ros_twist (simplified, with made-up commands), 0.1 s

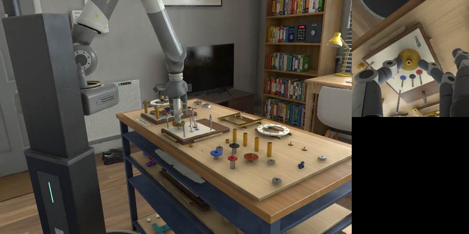R 351 -246 87, 0 -1 -100, 90 44 0, 32, tips 0 -29 176, 30 96 176, 0 27 178, -30 94 176. Base. Camera -692 -810 461, 84 46 -30, 47 -88 -5

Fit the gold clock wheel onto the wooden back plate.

twist: {linear: {x: -0.001, y: 0.000, z: -0.021}, angular: {x: 0.00, y: 0.00, z: 0.00}}
gripper: {position: 0.018}
thumb: {thumb_x: 0.000, thumb_y: 0.000, thumb_z: 0.000}
index: {index_x: 0.000, index_y: 0.000, index_z: 0.000}
middle: {middle_x: 0.000, middle_y: 0.000, middle_z: 0.000}
ring: {ring_x: 0.000, ring_y: 0.000, ring_z: 0.000}
cmd_vel: {linear: {x: 0.000, y: 0.000}, angular: {z: 0.00}}
